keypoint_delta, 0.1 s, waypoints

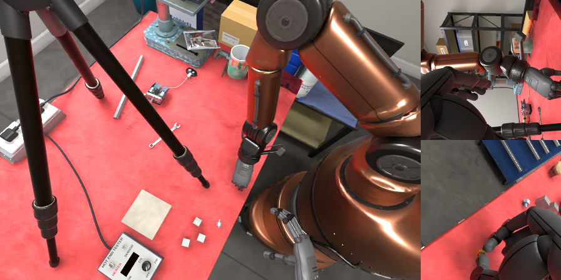R 146 696 168, 3 100 6, -33 7 -94, 2, tips 14 25 92, 16 43 92, 6 38 53, -9 36 47. L 172 510 6, -55 69 47, -24 41 -88, 81, tips 13 10 103, 18 -89 104, 3 -89 105, -11 -90 102. Camera 1466, 6 91 41, 100 -6 0

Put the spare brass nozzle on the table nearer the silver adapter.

R499507497501499501504500510t502512494i503489492m500500499r500500499 L499500499501500501501498501
